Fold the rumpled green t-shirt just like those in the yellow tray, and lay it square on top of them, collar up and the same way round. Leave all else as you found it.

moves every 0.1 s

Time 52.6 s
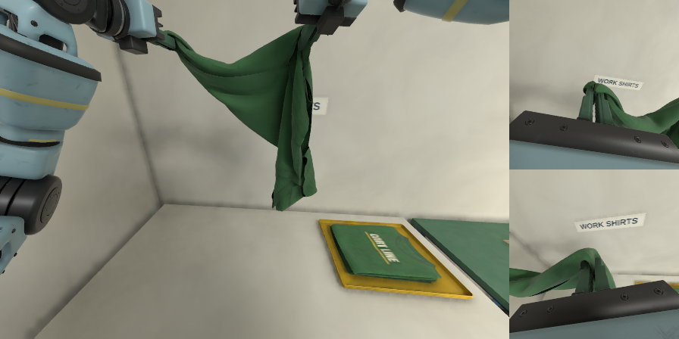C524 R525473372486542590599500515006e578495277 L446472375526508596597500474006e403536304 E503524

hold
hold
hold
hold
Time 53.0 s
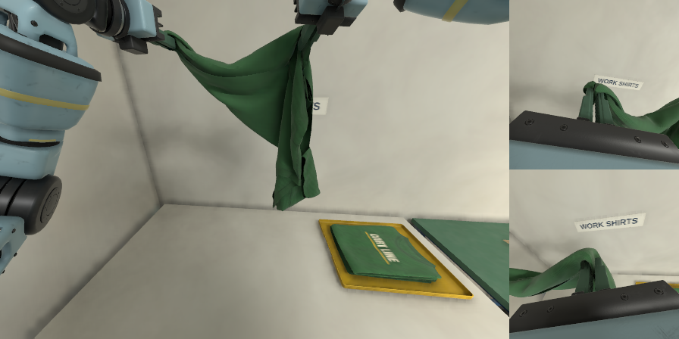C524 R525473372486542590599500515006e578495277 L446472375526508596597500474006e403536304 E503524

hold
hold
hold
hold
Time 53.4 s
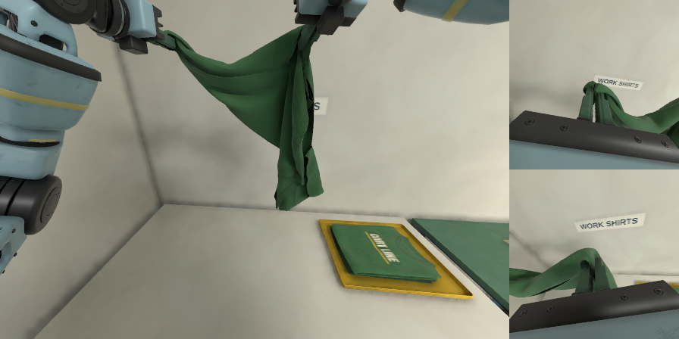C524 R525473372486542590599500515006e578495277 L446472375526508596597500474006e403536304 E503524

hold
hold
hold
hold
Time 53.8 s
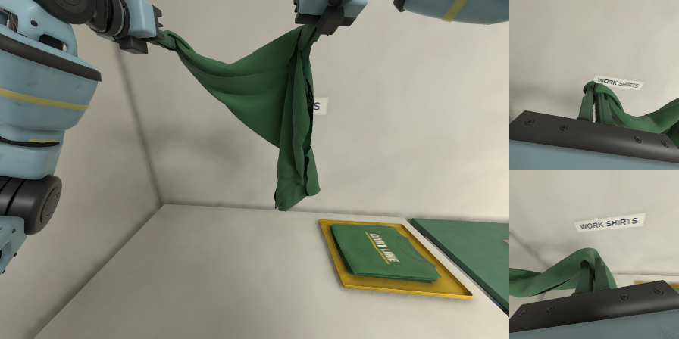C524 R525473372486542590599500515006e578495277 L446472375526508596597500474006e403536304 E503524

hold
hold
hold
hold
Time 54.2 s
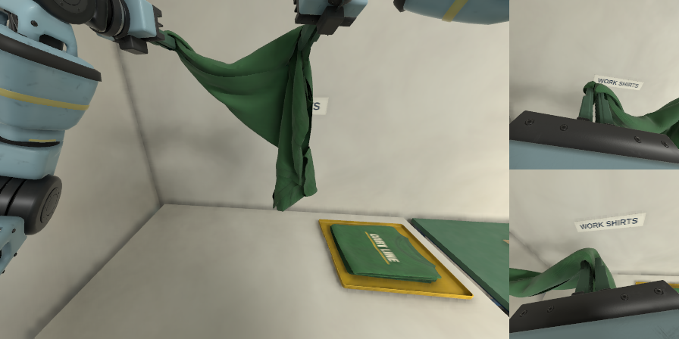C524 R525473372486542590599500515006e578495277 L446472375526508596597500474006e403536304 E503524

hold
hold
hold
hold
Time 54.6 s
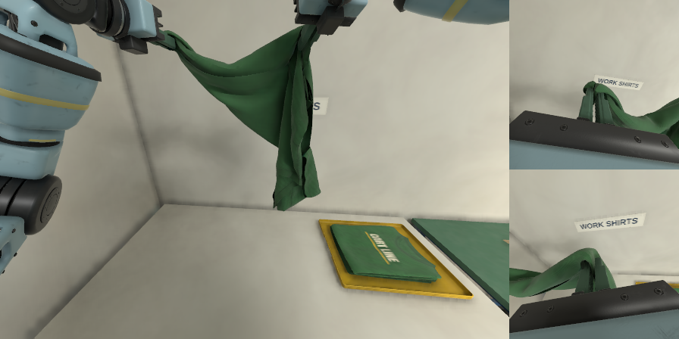C524 R525473372486542590599500515006e578495277 L446472375526508596597500474006e403536304 E503524

hold
hold
hold
hold
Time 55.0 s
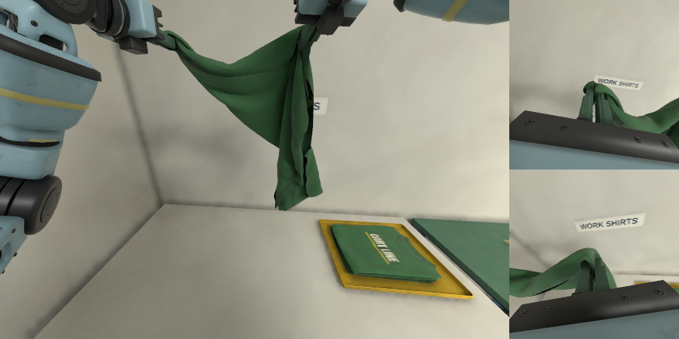C524 R525473372486542590599500515006e578495277 L446472375526508596597500474006e403536304 E503524

hold
hold
hold
hold
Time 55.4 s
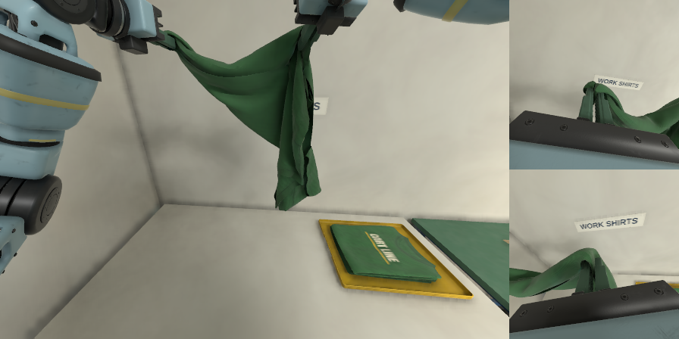C524 R525473372486542590599500515006e578495277 L446472375526508596597500474006e403536304 E503524

hold
hold
hold
hold
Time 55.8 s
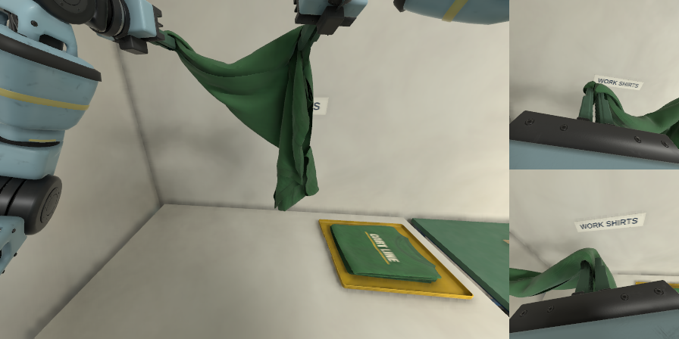C524 R525473372486542590599500515006e578495277 L446472375526508596597500474006e403536304 E503524

hold
hold
hold
hold
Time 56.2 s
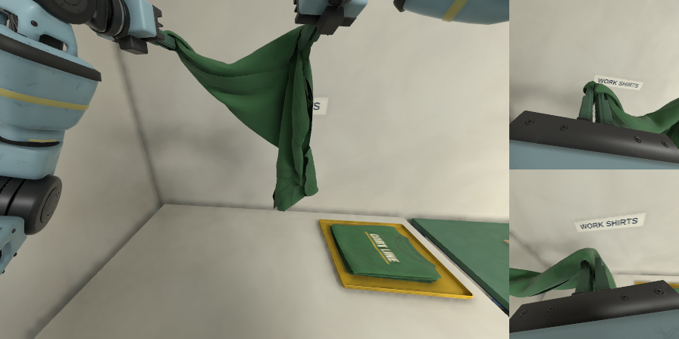C524 R525473372486542590599500515006e578495277 L446472375526508596597500474006e403536304 E503524

hold
hold
hold
hold
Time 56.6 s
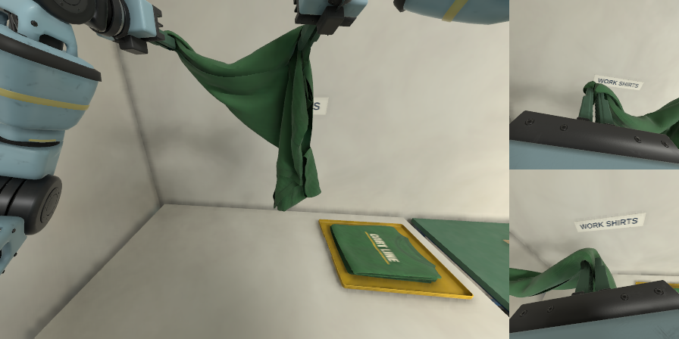C524 R525473372486542590599500515006e578495277 L446472375526508596597500474006e403536304 E503524

hold
hold
R499504499497500500500 L501504500
R498510498494500499500 L501509500499500500500
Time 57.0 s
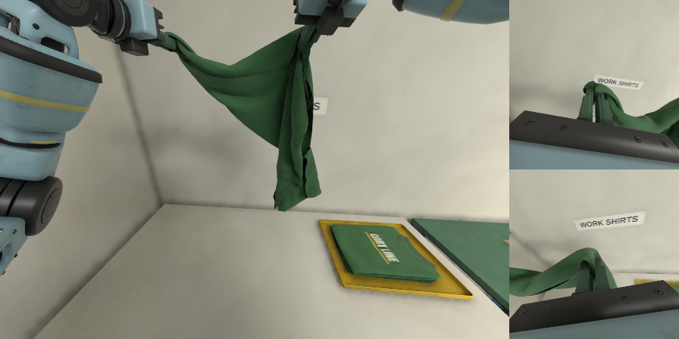C524 R525474372486545588599500515006e577495278 L447474375526509596597500474006e403537305 E503524

R498515499492499498500 L501513500498500500500
R498517498490499498500 L501515500
R498519497488499498500 L501518500498500500500
R498520497488499498500 L501519500498500501500
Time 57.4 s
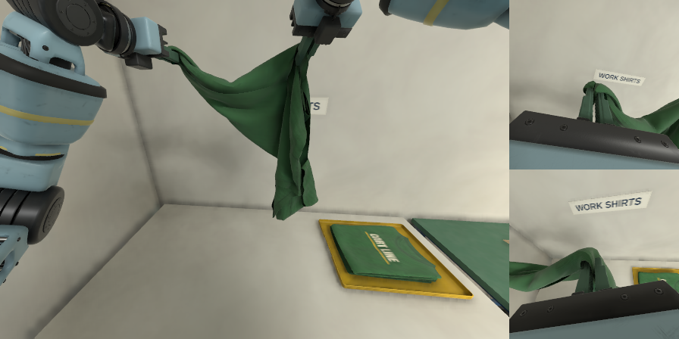C524 R524482371487559580599500517006e574495279 L447481375526512596597499474006e402541305 E503524

R497522497487499498500 L502520500498500501500
R497522497487499498500 L503520500498500500500
R498521497487499498500 L502520500498500500500
R498521496487499497500 L501519500498500501500
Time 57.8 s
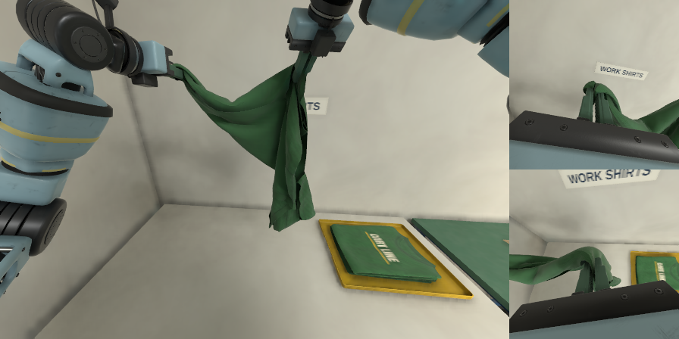C524 R523492370487574566598500519006e568497282 L448490375526514596597500474006e400547305 E503524

R498520496488499497500 L501518500498500501500
R498517497490499498500 L502516500498501500500
R499513498491499499500 L502513500
R499511498493499499500 L502510500499500500500
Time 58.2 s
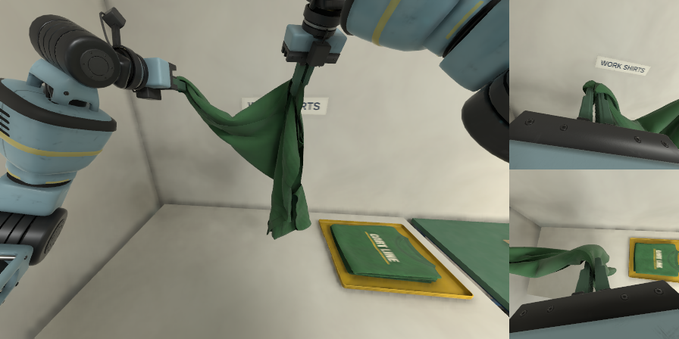C524 R523500369488583554598500521006e561499285 L449496375526517595596499473006e399552304 E503524

L500506500
hold
hold
R500500500
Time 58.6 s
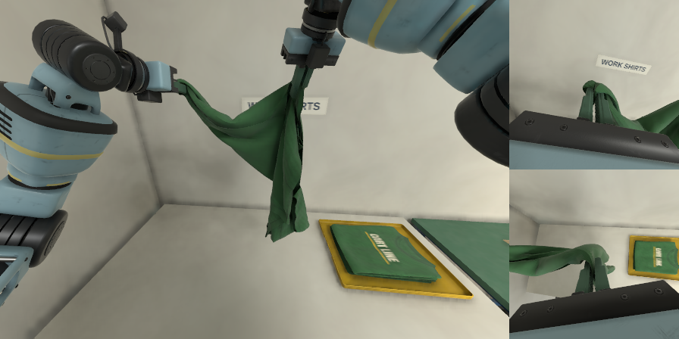C524 R523500368489584553598500521006e559500285 L449497375526517595596499474006e398553304 E503524

hold
R500500500499500500500
hold
hold
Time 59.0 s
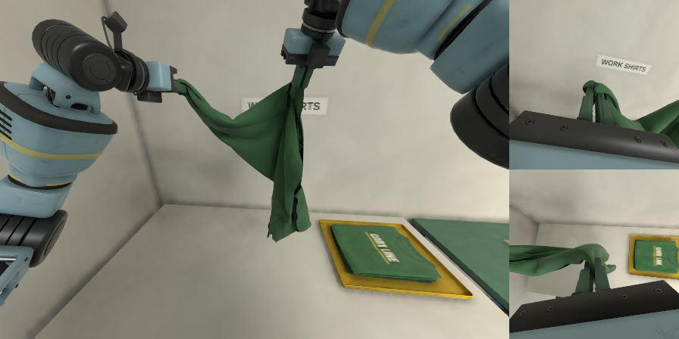C524 R523501368489585552598500521006e559500285 L449497375526517595596499474006e398553304 E503524

hold
hold
hold
hold
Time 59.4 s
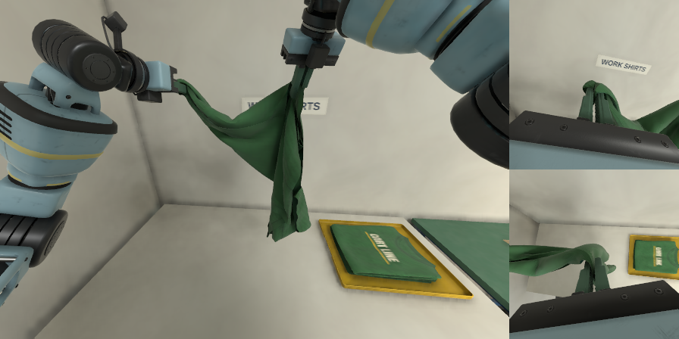C524 R523501368489585552598500521006e559500285 L449497375526517595596499474006e398553304 E503524

hold
hold
hold
hold
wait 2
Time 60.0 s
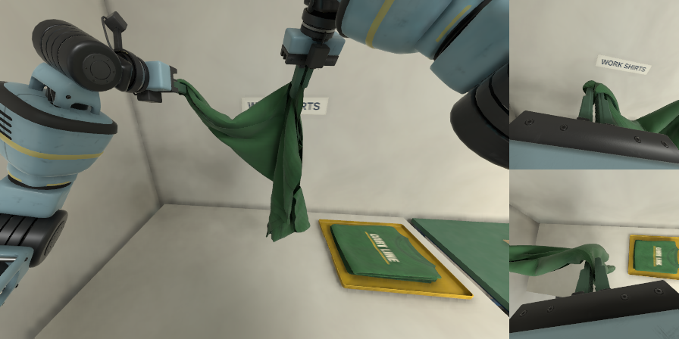C524 R522501368489585552598500521006e559500285 L449497375526517595596499474006e398553304 E503524

R500515501
R500531501
R502538500e537509504
R502536499e530508502
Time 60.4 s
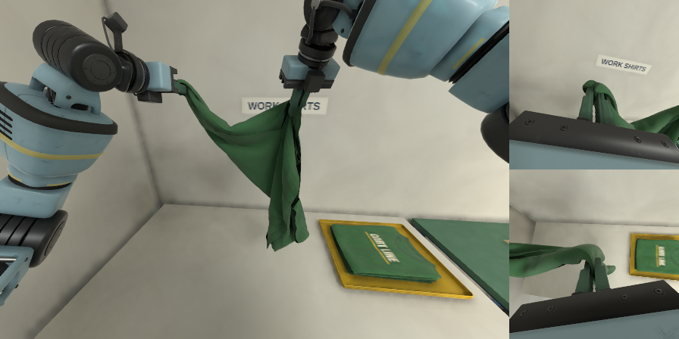C524 R523513368489584552598500520006e570503287 L449498375526517595596499474006e398553304 E503524

R500536499e524512504
R499537499
R499536500
R500536500
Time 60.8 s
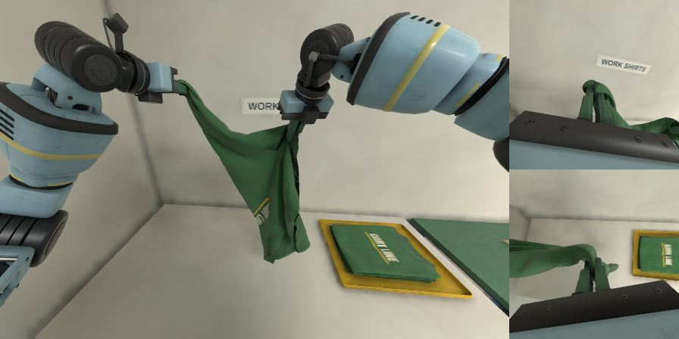C524 R522530369489585552598500521006e580509289 L449498376526517595596499474006e398553304 E503524

R501524500
R501495500
R499471499
R499462499
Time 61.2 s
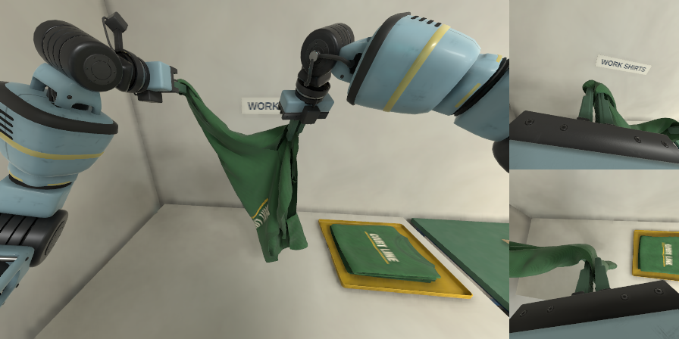C524 R523526369489585552598500521006e580509289 L449497376526517595596499474006e398553304 E503524

R500463500
R500463500
R500463500
R500462500
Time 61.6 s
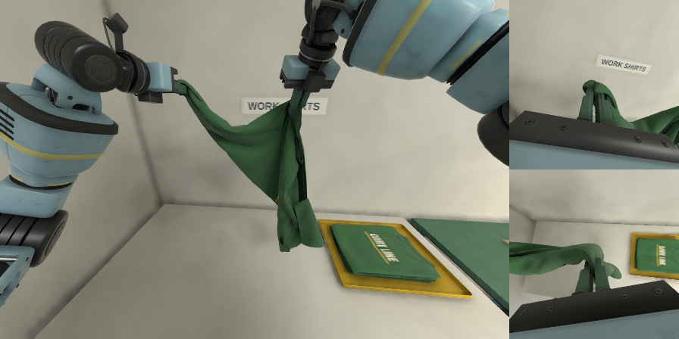C524 R523510369488585552598501521006e570503287 L449498376526517595596499474006e398553304 E503524

R499463500
R499485500501501499500
R500516500
R502535502
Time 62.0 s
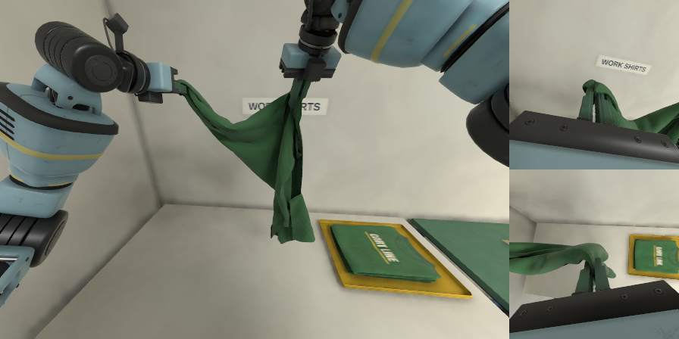C524 R523509369490584553598499520006e565502287 L449498376526517595596499474006e399553304 E503524

R503537501
R501536499
R499535498
R499536499e519511503
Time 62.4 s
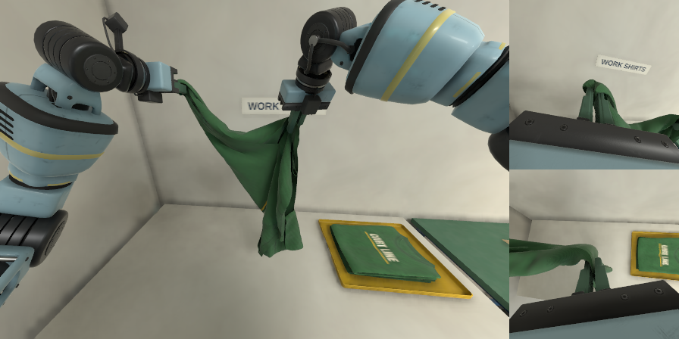C524 R523524369490584553598499520006e577507289 L449498376526517595596499474006e398553304 E503524

R500536500e516511503
R501531501e513511503 L501500500
R500504500e502501500
R500477499e490491498
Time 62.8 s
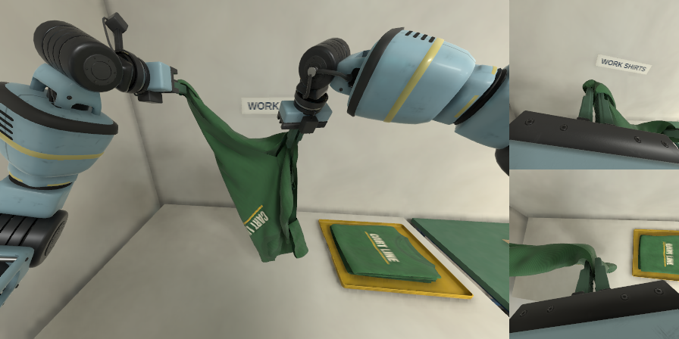C524 R523531369489584553598500520006e582511289 L449498375526517595596499474006e398553304 E503524

R499462499
R499462499
R499464500
R500463501
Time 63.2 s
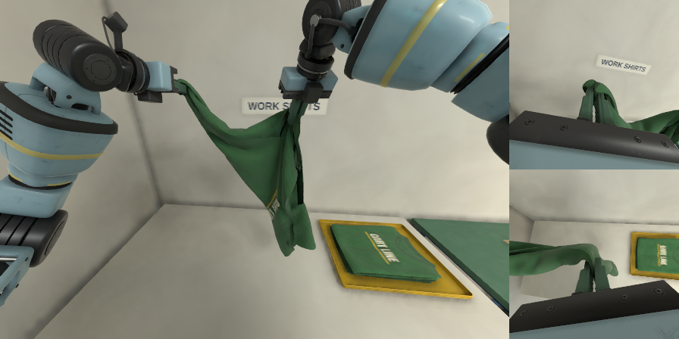C524 R522515369489585552598500520006e574505287 L449497375526517595596499474006e398553304 E503524

R501463501
R500462500
R499469499
R499485499
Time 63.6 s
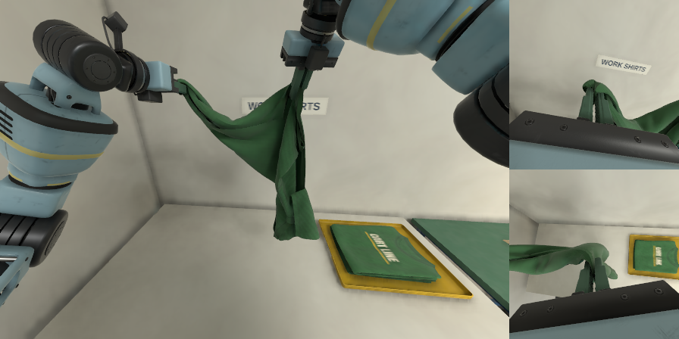C524 R522501368489585552598500520006e560500285 L449497375526517595596499474006e399553304 E503524

hold
hold
hold
R500499500
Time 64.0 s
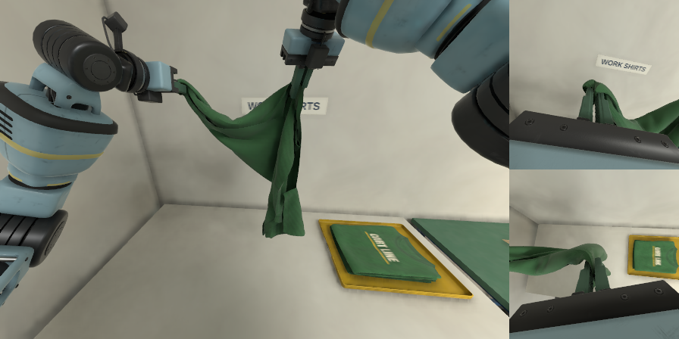C524 R523501368490585552598500520006e558500285 L449497375526517595596499474006e398553304 E503524

hold
hold
hold
hold
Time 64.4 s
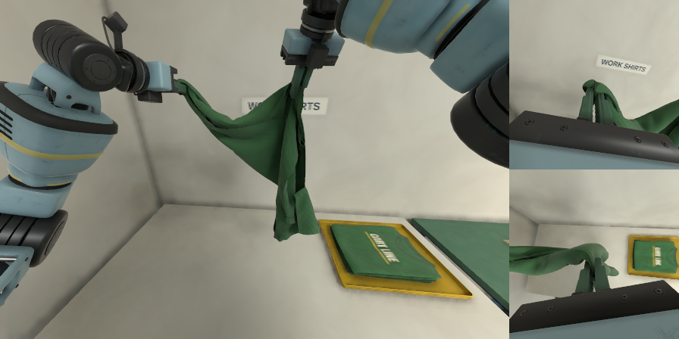C524 R523501369490585552598499520006e558500285 L449497375526517595596499474006e398553304 E503524

hold
hold
hold
hold
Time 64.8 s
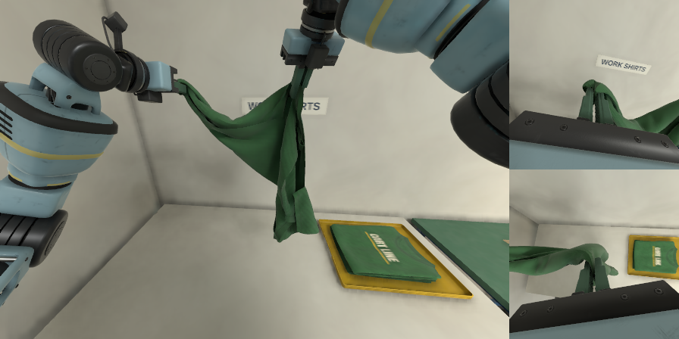C524 R523501369490585552598499520006e558500285 L449497375526517595596499474006e398553304 E503524

hold
hold
hold
hold
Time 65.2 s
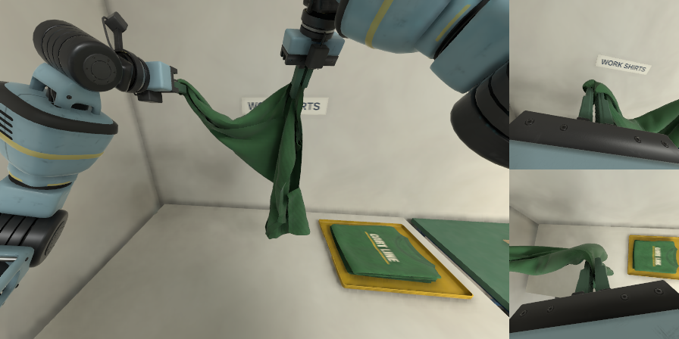C524 R523501369490585552598500520006e558500285 L449497375526517595596499474006e398553304 E503524

hold
hold
hold
hold
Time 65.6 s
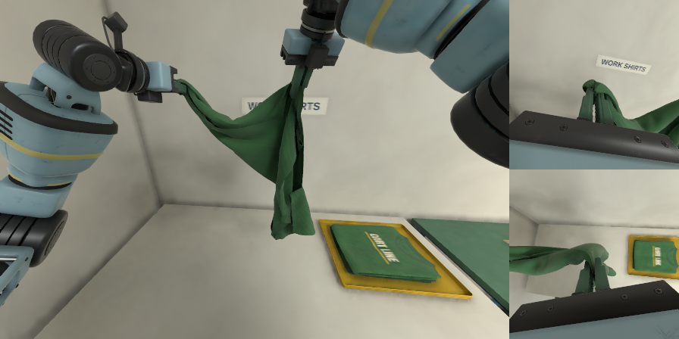C524 R523501369490585552598500520006e558500285 L449497375526517595596499474006e398553304 E503524

hold
hold
hold
R496505499502500501500 L501496500500498500500
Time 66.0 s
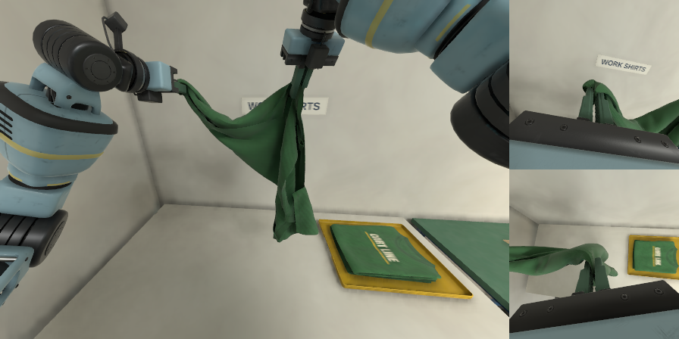C524 R522501369490584553598500520006e558500285 L449497375526517595597499474006e398553304 E503524

R491511498505500501500 L502491501501496500500
R489516496507501501500 L504487502501494500500
R487519496508501502500 L504485502501493500500
R484521496509500502500 L504483501501492500500
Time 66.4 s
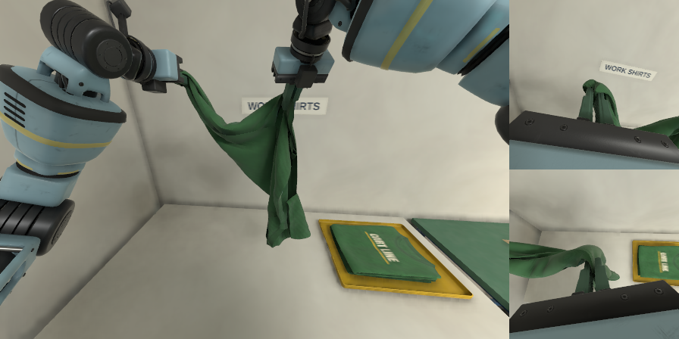C524 R517508367489577562598499519006e571501285 L450491376517516597599500483006e402548306 E503524

R481523495509501502500 L505483502501491500500
R480525495510501502500 L506481503501491500500
R479526496512501502500e511502499 L507481503502490500500
R477526497512501503500e506501499 L508480502502489500500
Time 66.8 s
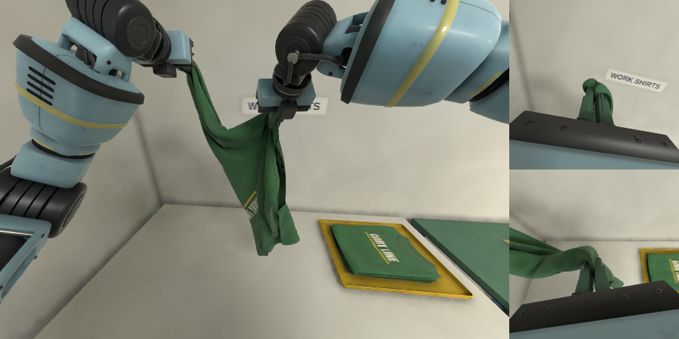C524 R507520365488566575599499517006e578503285 L453483378502514599600500498006e410539307 E503524

R476526498512501503500 L509480502502489500500
R475527499513501502500 L509480502501489500500
R475528500513501502500 L510481503501488500500
R474527501512502502500 L510481503502487500500e525474496
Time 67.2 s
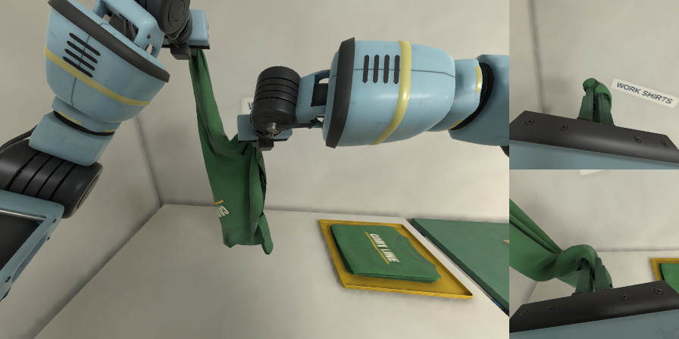C524 R496532365487550586599500515006e576504287 L458474379484512598599500516006e421529307 E503524

R475526502512502502500 L511482502502487500500
R475525502512502501500 L511482501501487500500
R476524502512502501500 L512484501501487501500
R477522502511502501500 L512485501502488501500
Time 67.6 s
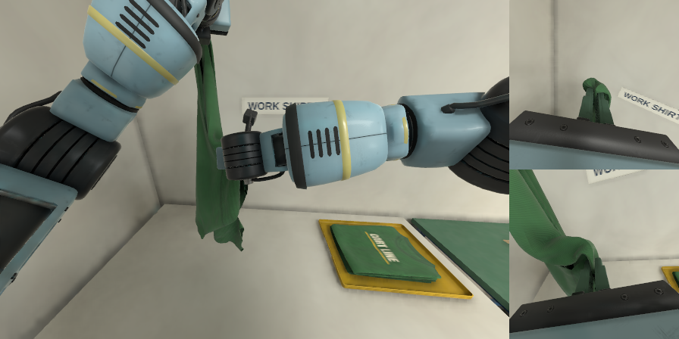C524 R485543366489533594599499511006e565509291 L463467380465510593594500535006e434518304 E503524

R478521502510502501500 L512486501501489500500
R480518502509502501500 L511488500501490500500
R482516501508501501500 L511489500501491500500
R485514500507501501500 L510491501501493500500
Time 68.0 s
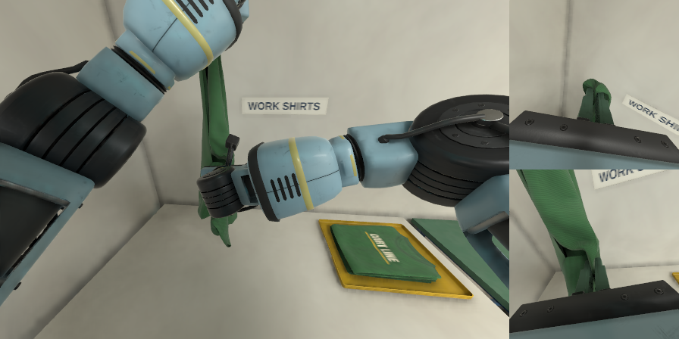C524 R477551367491521597600500509006e554515295 L467462380451510587587500549006e449510298 E503524

R489511500506501501500 L508493500501494501500
R493506500 L504496499
hold
L499499500
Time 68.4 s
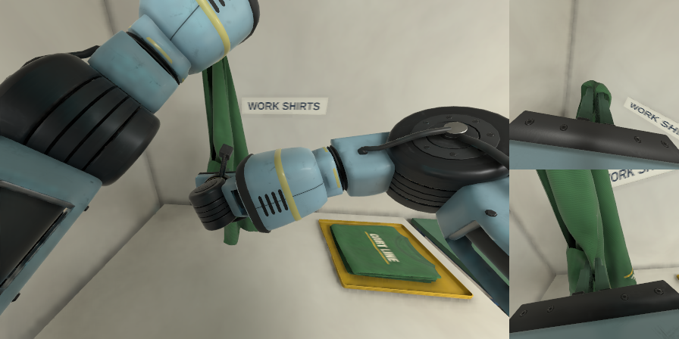C524 R474553367492517598600500508006e550518296 L469461380448509585585500552006e456507294 E503524

hold
hold
hold
hold
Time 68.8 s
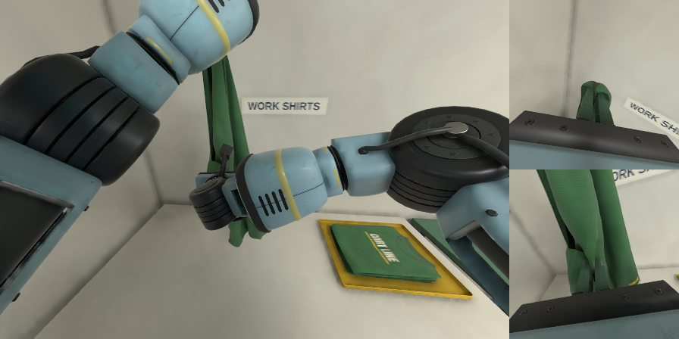C524 R474553367492517598600500508006e550518296 L469461380448509585585500552006e456507294 E503524

hold
R500500500500500500540
R500500500500500500540
R500500500500500500540
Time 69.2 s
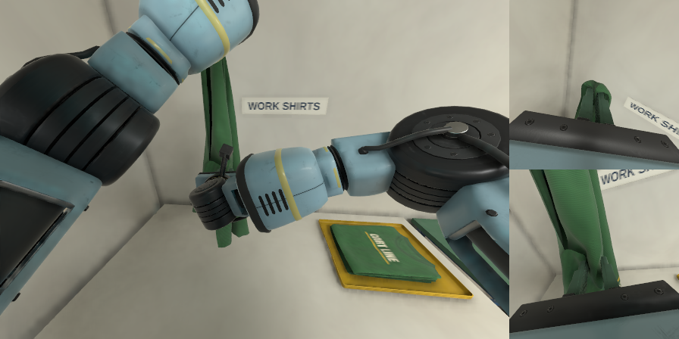C524 R474553367492517598600500508031e550518296 L469461380448509585585500552006e456507294 E503524

R500500500500500500536
hold
hold
hold
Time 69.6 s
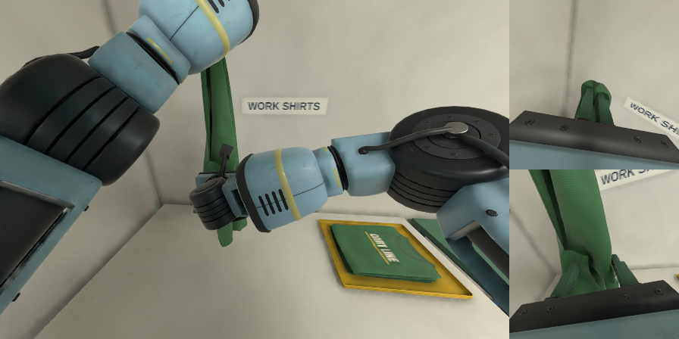C524 R474553367492517598600500508060e550518296 L469461380448509585585500552006e456507294 E503524

hold
hold
hold
hold
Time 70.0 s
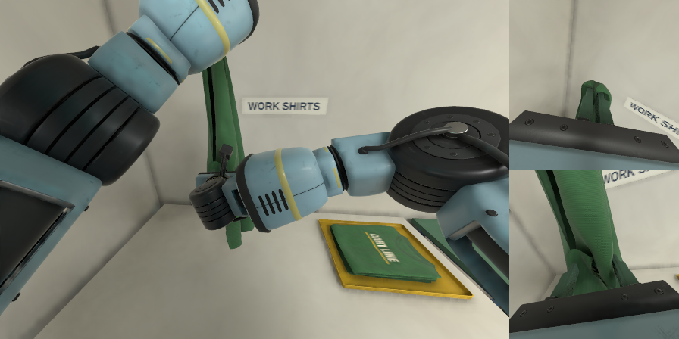C524 R474553367492517598600500508060e550518296 L469461380448509585585500552006e456507294 E503524

hold
hold
hold
hold
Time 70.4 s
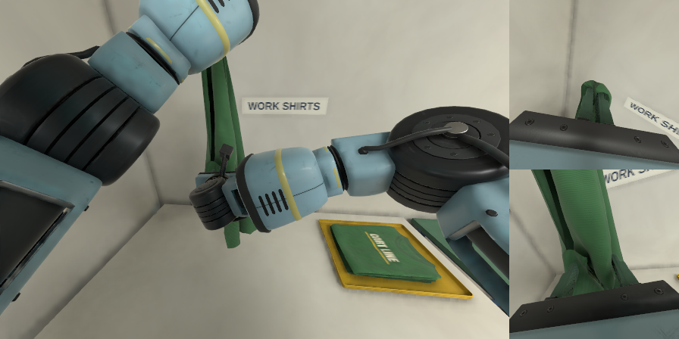C524 R474553367492517598600500508060e550518296 L469461380448509585585500552006e456507294 E503524

hold
hold
hold
hold
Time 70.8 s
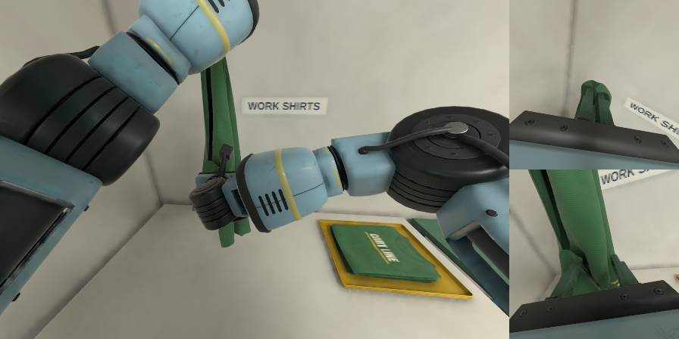C524 R474553367492517598600500508060e550518296 L469461380448509585585500552006e456507294 E503524

hold
hold
hold
hold
